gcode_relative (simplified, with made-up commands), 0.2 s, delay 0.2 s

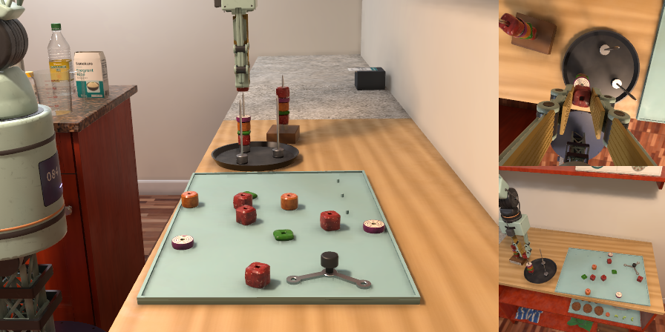R 633 54 1082, 0 0 -100, 0 -100 0, 29. Base. Camera 745 -1412 1308, -7 95 -30, 100 6 -3

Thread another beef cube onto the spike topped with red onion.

G91 G1 X-0.1 Y-0.1 Z-24.3 A0.0 B0.0 C0.0 S26.5
